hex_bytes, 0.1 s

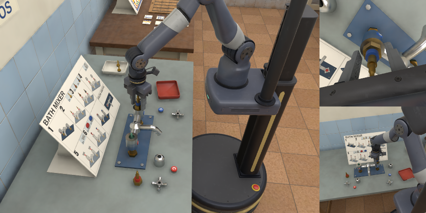R -73 785 900, 0 100 0, 77 0 -64, 45. Base. Camera 1732, 1 66 75, 100 -2 0

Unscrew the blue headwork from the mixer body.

8008008007FD807886F34800800800
